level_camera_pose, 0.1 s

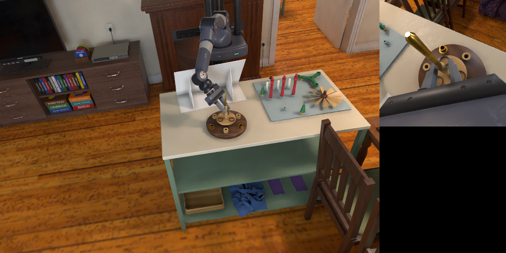R 90 991 1223, 58 71 -41, -59 1 -81, 26. Base. Camera 1112, -7 67 74, 99 11 0
R523748556558571459441501419026 B500500500

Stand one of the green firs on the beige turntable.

R522747556
